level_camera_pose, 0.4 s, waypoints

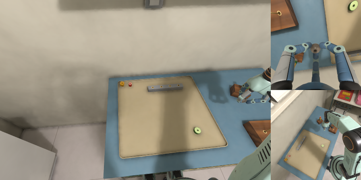R 522 491 330, -1 100 1, -78 -1 62, 25, tips 0 -22 146, 17 10 146, -17 10 147. Base. Camera 1469, 0 79 62, 100 0 0
R630623333499600501422499562025t500500500i500500500m500500500 B500500500

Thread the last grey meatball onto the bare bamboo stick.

R650617318500600500415500553010t500503499i494498498m506498497
